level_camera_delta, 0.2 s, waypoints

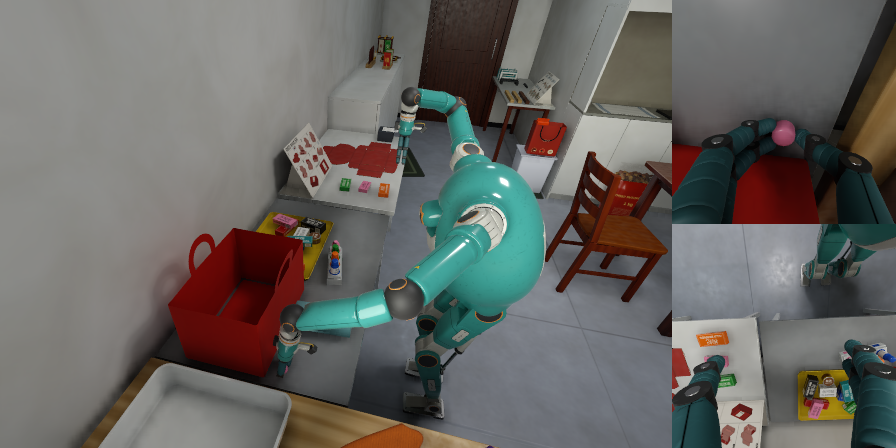R 298 595 1403, 0 100 0, -24 0 -97, 126, tips 0 -75 146, 12 74 147, -12 74 147. L -131 966 636, -17 98 4, -15 1 -99, 19, tips 0 20 146, 12 -16 147, -12 -16 147. Base. Camera 986, 2 57 82, 100 -3 0

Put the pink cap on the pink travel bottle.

R500500500500500500500i500500500 L500502500498500501483t500482493i500512495m500511495 B500500500
